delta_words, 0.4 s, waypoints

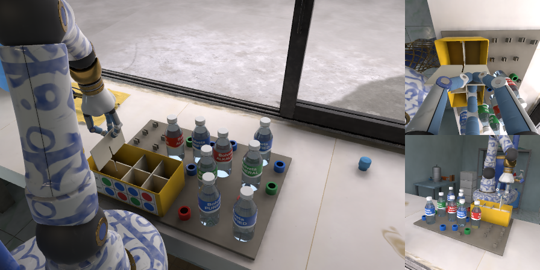R -282 558 708, 6 100 6, 83 -9 56, 0, tips 0 -7 146, 6 3 146, -9 5 146. Base. Camera 748, -2 63 78, 100 3 0

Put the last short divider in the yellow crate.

R right 1 down 12 away 2 tipnear 2 tipleft 1 close 1t499510495i487496493m514489490 B500500500
